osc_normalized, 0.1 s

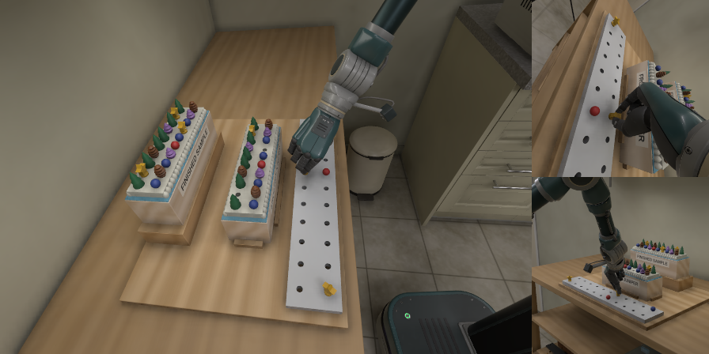R 496 -286 53, 31 -16 -94, 46 89 0, 0, tips 15 35 124, 16 56 125, 6 44 72, -10 40 64, -21 39 58. Camera 549 145 518, 7 -66 -75, -100 1 -10

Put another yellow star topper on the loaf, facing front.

[-0.001, 0.003, 0.010, 0.000, 0.000, 0.000, 1.00, 0.000, 0.000, 0.000, 0.000, 0.000, 0.000, 0.000, 0.000, -0.007, 0.000, 0.000, -0.008, 0.000, 0.000, 0.000]
